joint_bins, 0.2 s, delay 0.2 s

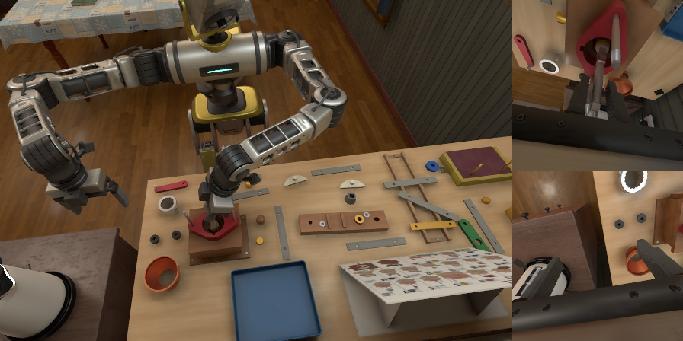R joints 113 62 -103 93 -79 97 -149, 451 -346 223, 0 0 -100, 0 100 0, 110. L joints 93 10 -87 73 -78 72 154, 497 -81 185, 1 -42 -91, 100 4 0, 25. Torso joints 382. Base. Camera 838 21 827, -57 5 -82, 15 99 -4

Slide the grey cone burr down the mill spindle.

128 128 128 128 128 128 128 255 141 130 134 125 136 144 128 58 128 128 128 128
